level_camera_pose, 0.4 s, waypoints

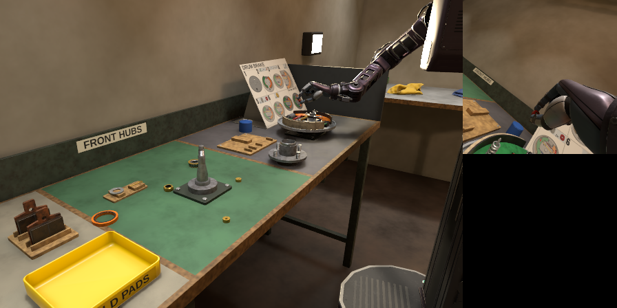R 272 259 1266, -79 60 5, -59 -79 16, 2, tips 13 28 105, 14 48 106, 6 37 56, -8 34 51, -18 34 45. Base. Camera 412, 0 36 93, 100 0 0
R568565566421560505441421516002t500500500i500500500m500500500r500500500l500500500 B500500500

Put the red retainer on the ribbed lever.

R574569580456590504412456520000t501507498i501493498
